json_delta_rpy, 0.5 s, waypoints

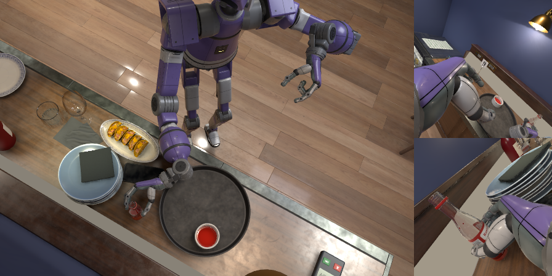R 597 -487 69, 78 -58 -24, -60 -80 0, 47, tips 16 14 125, 20 76 125, 4 76 125, -13 76 123. L 422 93 383, 24 -86 -46, -97 -26 -3, 36, tips 15 -11 124, 16 -81 125, 6 -44 74, -10 -40 66. Camera 873 -424 1333, -35 19 -92, 28 96 9

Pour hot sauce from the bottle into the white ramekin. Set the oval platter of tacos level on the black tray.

{"right": {"position": {"x": -23.8, "y": 16.9, "z": 11.5}, "grip": 0.72, "thumb": {"thumb_x": -1.0, "thumb_y": -10.0, "thumb_z": -0.6}, "index": {"index_x": 0.0, "index_y": 12.2, "index_z": 0.0}, "middle": {"middle_x": 0.0, "middle_y": 12.3, "middle_z": 0.0}, "ring": {"ring_x": 0.0, "ring_y": 13.0, "ring_z": -1.1}}, "left": {"position": {"x": -0.2, "y": -0.1, "z": 0.4}, "grip": 0.31, "thumb": {"thumb_x": -0.5, "thumb_y": -5.4, "thumb_z": -0.3}, "index": {"index_x": -0.4, "index_y": 3.5, "index_z": 0.0}, "middle": {"middle_x": -0.5, "middle_y": 0.0, "middle_z": 0.3}, "ring": {"ring_x": 0.0, "ring_y": 0.0, "ring_z": 0.1}}}
